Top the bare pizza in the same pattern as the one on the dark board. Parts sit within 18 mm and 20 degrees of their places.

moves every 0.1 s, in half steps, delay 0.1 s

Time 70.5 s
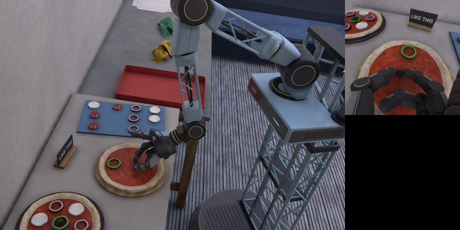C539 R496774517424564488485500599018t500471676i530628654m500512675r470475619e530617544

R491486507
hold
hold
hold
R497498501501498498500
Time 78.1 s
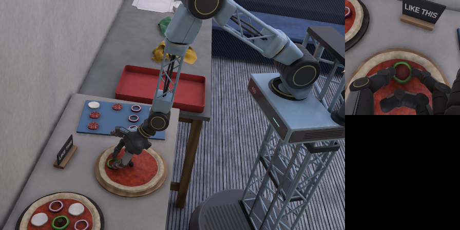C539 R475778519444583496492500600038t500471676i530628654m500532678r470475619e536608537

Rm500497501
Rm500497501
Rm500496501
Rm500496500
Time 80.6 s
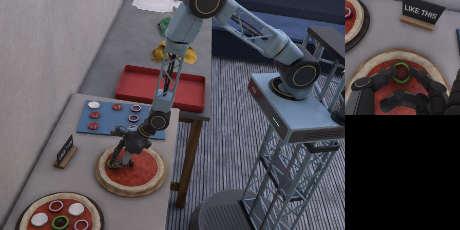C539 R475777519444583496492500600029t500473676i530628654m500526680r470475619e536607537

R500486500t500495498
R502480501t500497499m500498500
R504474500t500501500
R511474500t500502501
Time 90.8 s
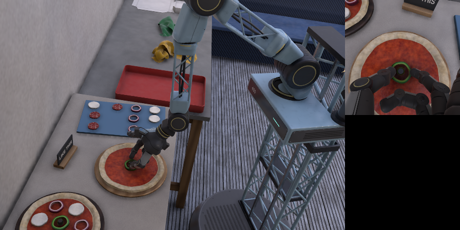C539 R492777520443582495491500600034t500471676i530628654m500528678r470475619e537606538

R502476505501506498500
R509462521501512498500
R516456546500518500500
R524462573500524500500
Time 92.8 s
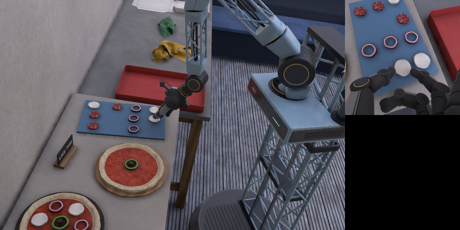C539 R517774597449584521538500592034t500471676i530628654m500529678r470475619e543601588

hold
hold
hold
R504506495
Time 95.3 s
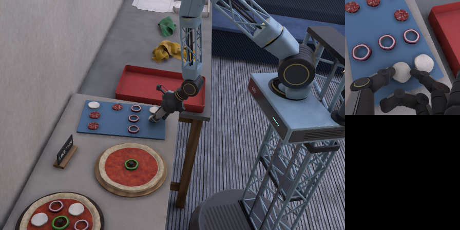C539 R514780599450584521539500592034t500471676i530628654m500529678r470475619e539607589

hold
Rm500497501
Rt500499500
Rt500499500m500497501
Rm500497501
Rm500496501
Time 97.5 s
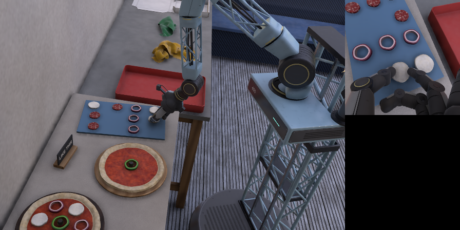C539 R514780599450584521539500592027t500472676i530628654m500522681r470475619e539607589

hold
R500498500
hold
R500496500
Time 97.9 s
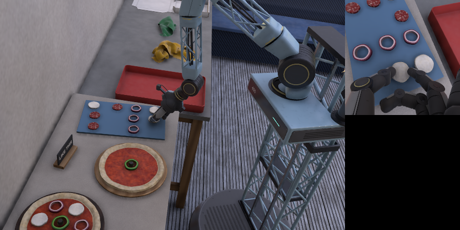C539 R514780599450584521539500592027t500472676i530628654m500522681r470475619e539607589

R500494500
R500490500
R500486500
R501478498
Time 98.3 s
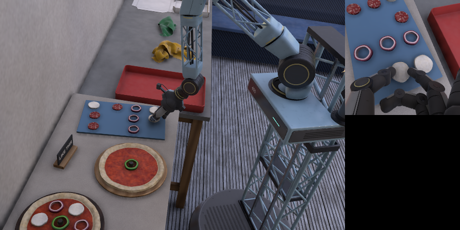C539 R514778599450584521539500592027t500472676i530628654m500522681r470475619e540605588

R500474496
R498474490
R497480486
R498488488
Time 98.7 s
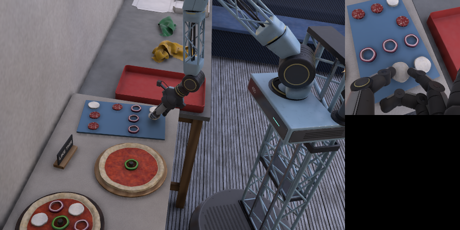C539 R514773597450584521539500592027t500472676i530628654m500522681r470475619e543600587

hold
hold
hold
R497496486
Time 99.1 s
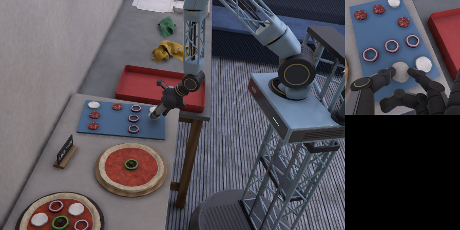C539 R514772596450584521539500592027t500472676i530628654m500522681r470475619e544599585

R495494470500498500500
R491490444500496500500
R487486421500496500500e496486427
R484484402500494500500
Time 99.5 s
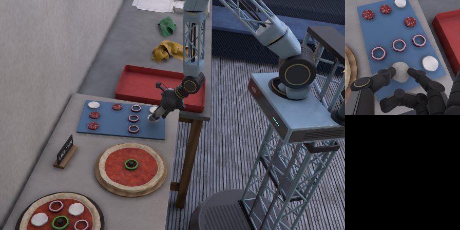C539 R512771588449584520538500593027t500472676i530628654m500522681r470475619e543598580

R483486391500492500500
R481488390500492500500
R481488390500490500500
R482490388500490500500
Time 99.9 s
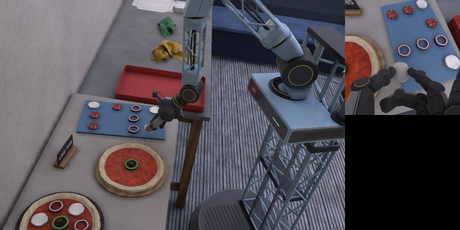C539 R509768565448584518533500595027t500472676i530628654m500522681r470475619e543595562

R482492388500490500500
R482494388500490500500
R482496388500488500500
R482498388500488500500e514502415
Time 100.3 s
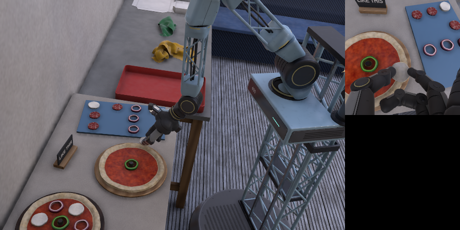C539 R505766541447584514525500597027t500472676i530628654m500522681r470475619e545593544

R483502391500490500500
R483508391500492500500
R482512397500492500500
R485520411500494500500
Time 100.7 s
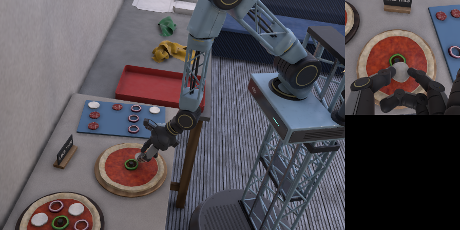C539 R502767518446584511519500598027t500472676i530628654m500522681r470475619e548595527

R487526427500496500500
R493534449498496499500
R494536472
R498532490
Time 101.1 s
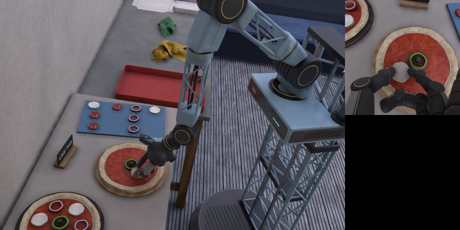C539 R500774504447584509516500599027t500472676i530628654m500522681r470475619e548600515

R501522498
R502510501
hold
hold
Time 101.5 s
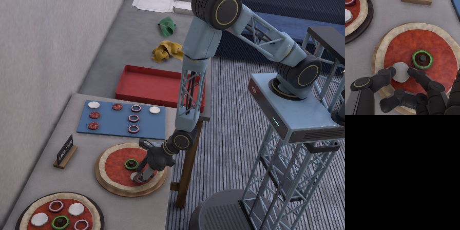C539 R500777503446584508515500599027t500472676i530628654m500522681r470475619e545605514

R500500500
Rt500499500m500505500
Rt500498500m500504500
Rt500497500
Rt500499500m500504499
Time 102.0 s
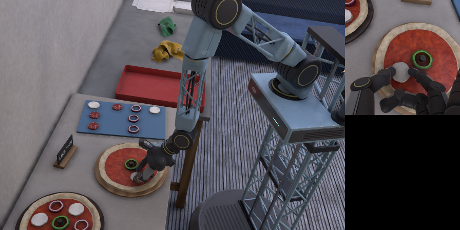C539 R499777503446584508515500599030t500472676i530628654m500525681r470475619e545605515

hold
Rt500501500m500503499
Rm500501499
hold
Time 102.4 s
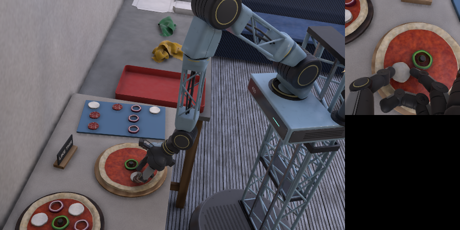C539 R499777503446584508515500599035t500471676i530628654m500528680r470475619e545605515

Rm500500499
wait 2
R501488503
R501474509500502500500
R506460533
R509458560502504501500
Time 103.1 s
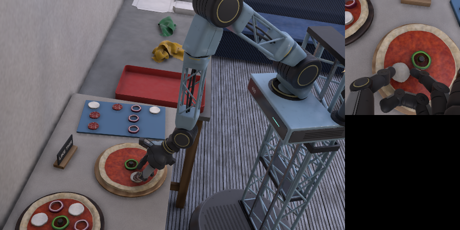C539 R499775504446584508516500599034t500471676i530628654m500528678r470475619e546603515

R512466590500504500500
R514478606500504500500
R518488614500504500500
R518492614500504500500
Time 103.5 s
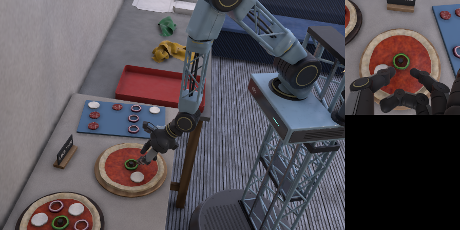C539 R502768521446584510518500598034t500471676i530628654m500528678r470475619e547595528

R518494614500504500500e491492585
R517498615e492494586
R517500615500502500500
R518502614500502500500
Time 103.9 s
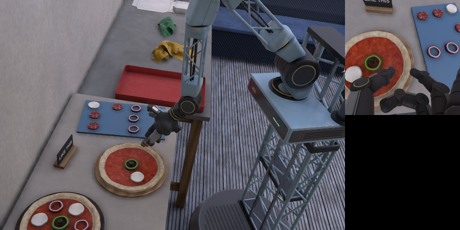C539 R505767545447584511521500598034t500471676i530628654m500528678r470475619e545593546

R518504614500504500500
R518506614
R517506615
R517506615500502500500
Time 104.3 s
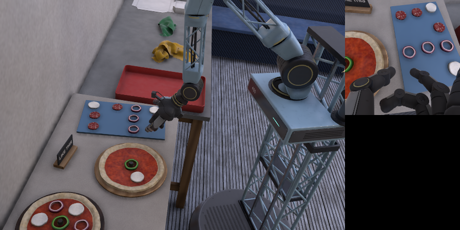C539 R509767569447584512522500597034t500471676i530628654m500528678r470475619e544594567

R518508614
R518510612500502500500e519510590
R516512611
R515514604500502500500
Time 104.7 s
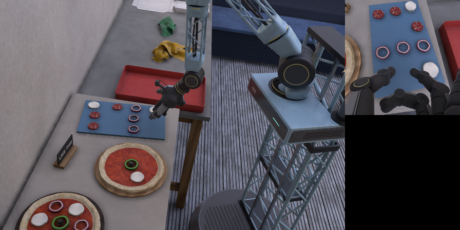C539 R512769593447584513524500597034t500471676i530628654m500528678r470475619e547596588

R515516589
R512518570500502500500
R506516544
R503514525
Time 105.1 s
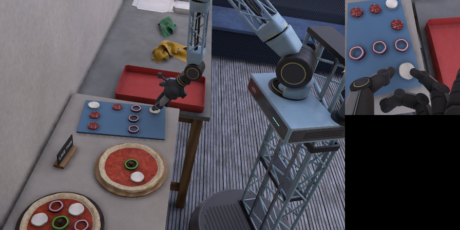C539 R515773613447584513524500597034t500471676i530628654m500528678r470475619e552599605

R502508512
hold
hold
hold
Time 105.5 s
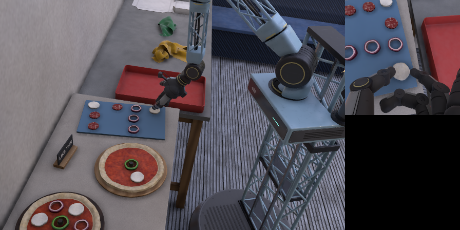C539 R515774616447584513525500597034t500471676i530628654m500528678r470475619e552601608

hold
hold
R496508498
R494516498
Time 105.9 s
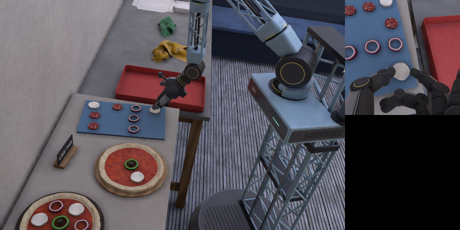C539 R515774616447584514525500597034t500471676i530628654m500528678r470475619e552601608

R494522498
R496522498
R500518500
R499512502
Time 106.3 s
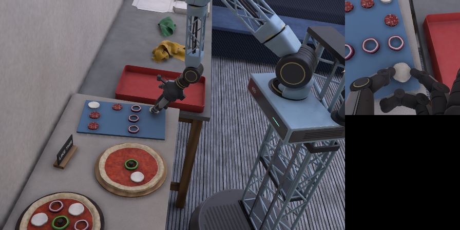C539 R514779616447584513525500597034t500471676i530628654m500528678r470475619e549605608

R500506500
hold
hold
hold
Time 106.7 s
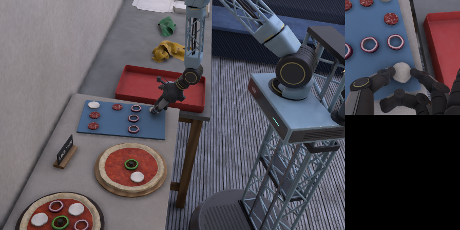C539 R514780616447584514525500597034t500471676i530628654m500528678r470475619e548607609

Rm500496500
Rm500497501
Rm500497501
Rm500497501
Rm500496501
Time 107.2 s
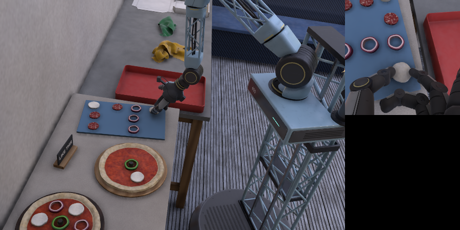C539 R514780616447584514525500597031t500471676i530628654m500526679r470475619e548607609

hold
Rm500496501
Rm500495500
hold
hold
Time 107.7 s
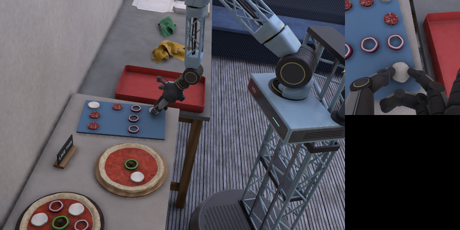C539 R514780616447584514525500597028t500471676i530628654m500522681r470475619e548606609

Rt500502500
R500500500t500503499
hold
Rt500504499
R500498500t500505498
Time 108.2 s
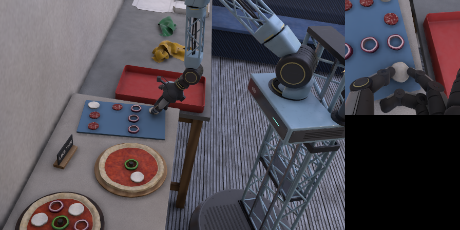C539 R514780616447584514525500597027t500471676i530628654m500521681r470475619e548606609

hold
hold
hold
R499498502
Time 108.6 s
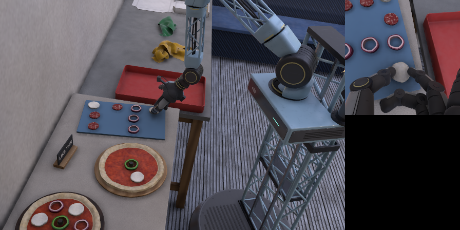C539 R514780616447584514525500597027t500472675i530628654m500522681r470475619e548606609

hold
R500496500
R501494498
R500490500
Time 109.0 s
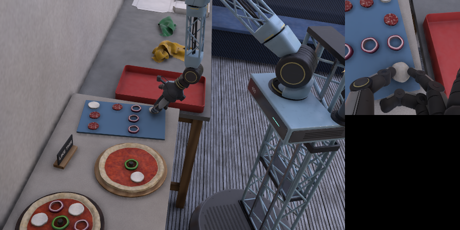C539 R514779616447584514525500597027t500472675i530628654m500522681r470475619e549606609

R500484500e504486486
R499478497e507478483
R499474493e512476486
R500476489
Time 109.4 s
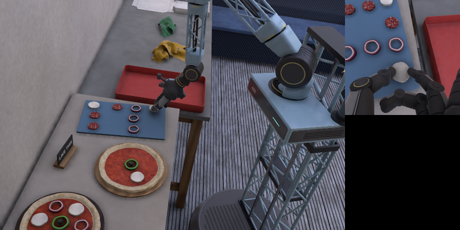C539 R514776615447584514525500597027t500472675i530628654m500522681r470475619e550603607

R499480487
R498488488
hold
hold
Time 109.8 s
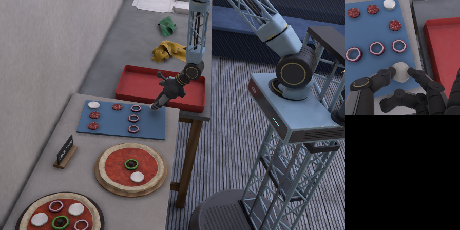C539 R514772613447584514525500597027t500472675i530628654m500522681r470475619e552599604

hold
R497496486
R493492469500498500500
R491488444500496500500
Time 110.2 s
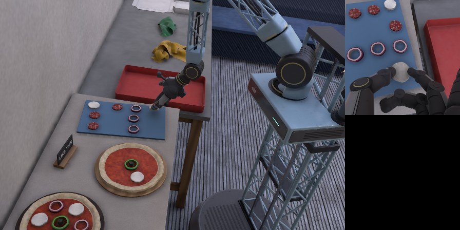C539 R513772612447584513525500597027t500472675i530628654m500522681r470475619e551598603

R489486424500494500500
R486486405500494500500
R483486395502492501500
R483486391500488500500
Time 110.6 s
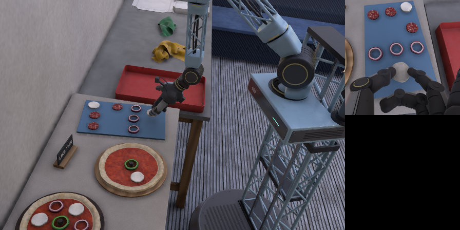C539 R511769595447584511521500598027t500472675i530628654m500522681r470475619e549596593

R484488389500486500500
R483490391500488500500e487490412
R482494388500488500500
R482496388500488500500
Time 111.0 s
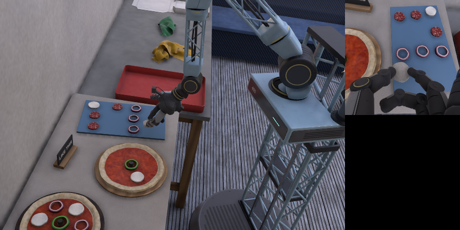C539 R507767571446584507512500599027t500472675i530628654m500522681r470475619e546593575

R483500391500488500500
R483504395500488500500
R484512398498490499500
R488520410498492499500
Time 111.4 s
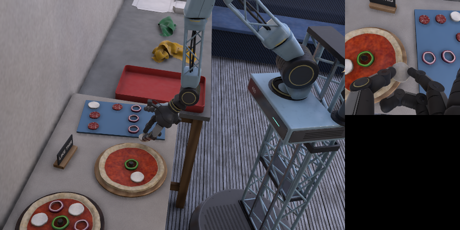C539 R504767548445584502503499600027t500472675i530628654m500522681r470475619e544593558

R488528430500494500500
R491534453e478536454
R496538474
R499532491
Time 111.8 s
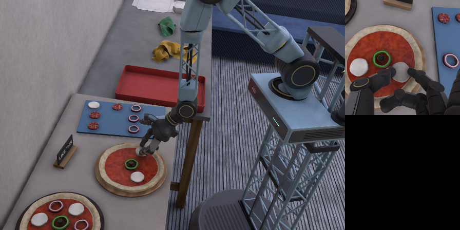C539 R502773534446584500500500600027t500472675i530628654m500522681r470475619e540599546

R501522498
R500510500
hold
hold
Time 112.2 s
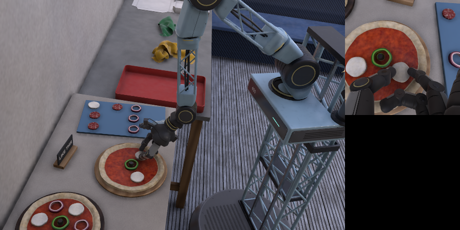C539 R502777534446584500500500600027t500472675i530628654m500522681r470475619e537604544

Rt500498502m500505500
Rt500497502m500504500
Rt500496503
Rt500499500m500504499
Rt500501499
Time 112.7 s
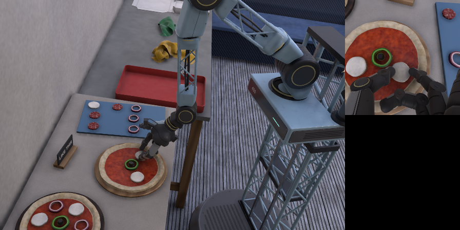C539 R502777534446584500500500600033t500470677i530628654m500526681r470475619e537604545

Rm500503499
Rm500501499
Rm500501499
hold
Rm500500499
hold
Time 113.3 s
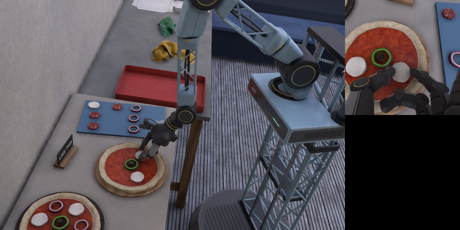C539 R502777534446584500500500600034t500471676i530628654m500528679r470475619e537604545

Rm500500499
R500498500
R499488502
R496478505
R485466520499502502500
R473460539499504502500
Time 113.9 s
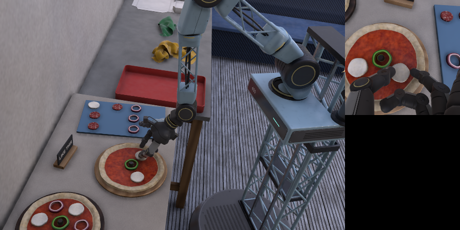C539 R501774535445584500500500600034t500471676i530628654m500529678r470475619e539602545

R457464562500504500500
R445474579500506500500
R440486586
R438490587499504502500
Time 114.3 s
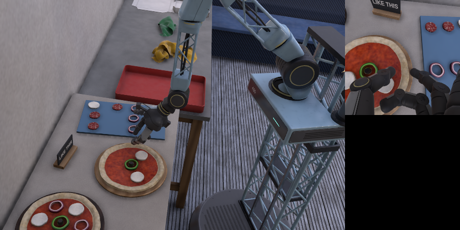C539 R490768550445584502504500600034t500471676i530628654m500529678r470475619e543595558

R438494587501504503500
R440496587e498508556
R439500585499502502500e498512558
R440502587499504502500e496516561
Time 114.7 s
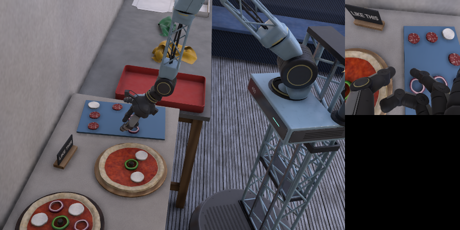C539 R478767566444583504506500600034t500471676i530628654m500529678r470475619e542596568

R440504587
R438504587
R440506587500502500500
R440508586499504502500
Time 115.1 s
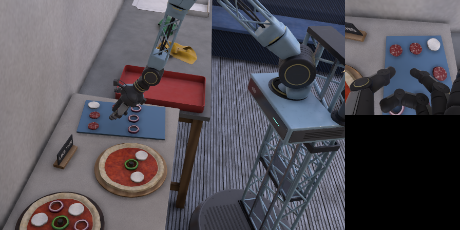C539 R465768585444583504507500600034t500471676i530628654m500529678r470475619e542600581

R439508585
R440510586501502503500
R444512583
R448514573
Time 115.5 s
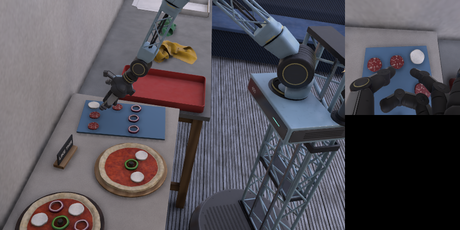C539 R452770603444582506509500600034t500471676i530628654m500529678r470475619e541607595

R457514562500502500500
R467514549
R480516528
R489514517
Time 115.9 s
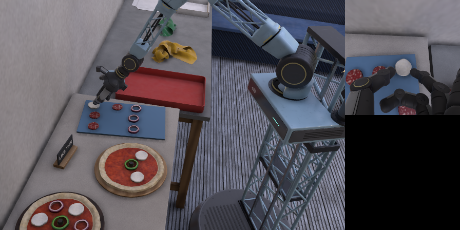C539 R443773615444583506510500599034t500471676i530628654m500529678r470475619e540615604

R495508507
hold
hold
hold
hold
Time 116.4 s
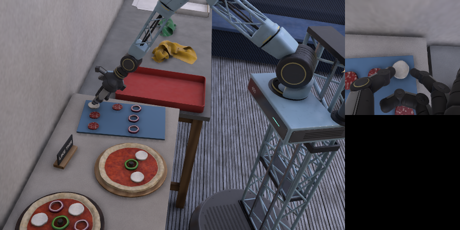C539 R442774616444582506510500599034t500471676i530628654m500529678r470475619e539618606

R508504497
R515510495
R519520495
R519526495499500502500
